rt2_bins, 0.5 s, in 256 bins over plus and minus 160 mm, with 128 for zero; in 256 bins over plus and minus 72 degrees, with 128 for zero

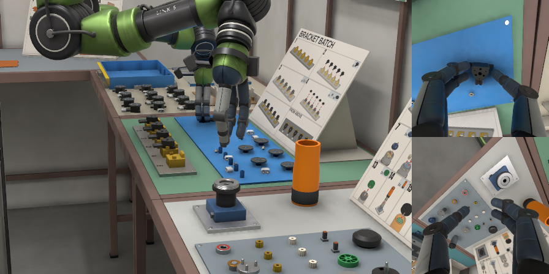R 333 -441 993, 0 0 -100, 55 84 0, 38, tips 0 -28 145, 12 27 147, -12 27 147. L 483 321 830, 0 0 -100, 34 94 0, 38, tips 0 28 145, 12 -27 146, -12 -27 147. Base. Camera 13 -1514 1311, 24 93 -28, 97 -25 2

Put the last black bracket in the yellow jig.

0 128 128 128 128 128 128 177 128 128 128 128 128 128 128 128 128 128 128 128 128 128 128 207 128 122 128 128 133 128 128 134 128 128 128 128
